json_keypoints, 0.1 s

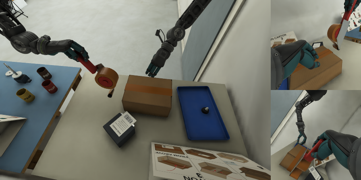R 163 -236 1113, 17 60 -78, 18 76 63, 16, tips 17 30 124, 24 61 125, 6 60 126, -10 43 56. L 167 66 983, 1 -42 -91, -86 46 -22, 13, tips 15 -33 124, 21 -61 125, 4 -61 125, -12 -63 122. Base. Camera 636 -54 1482, -58 5 -81, 14 99 -4
{"right": {"points": [142.8, -308.9, 1205.9, 160.1, -249.9, 1101.3, 166.4, -222.9, 1123.8], "thumb": [16.6, 29.7, 124.1], "index": [24.3, 61.0, 124.9], "middle": [6.4, 59.8, 125.5], "ring": [-10.2, 43.1, 55.5]}, "left": {"points": [165.3, 116.1, 1091.9, 152.4, 73.5, 979.2, 180.6, 58.2, 986.6], "thumb": [15.1, -32.8, 124.5], "index": [20.8, -60.5, 125.1], "middle": [3.9, -61.0, 125.3], "ring": [-12.5, -62.6, 122.1]}, "base": [0.0, 0.0, 0.000]}

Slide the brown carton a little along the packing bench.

{"right": {"points": [170.9, -320.4, 1219.7, 191.3, -268.3, 1113.0, 193.7, -250.9, 1124.0], "thumb": [18.7, 66.7, 108.1], "index": [20.8, 42.6, 117.0], "middle": [4.6, 36.3, 109.7], "ring": [-10.0, 42.2, 56.2]}, "left": {"points": [192.4, 142.2, 1099.2, 181.3, 112.3, 982.3, 210.1, 97.0, 988.2], "index": [21.4, -60.5, 125.0], "middle": [3.9, -61.1, 125.4], "ring": [-12.3, -61.2, 121.7]}, "base": [-0.1, -0.2, 0.000]}
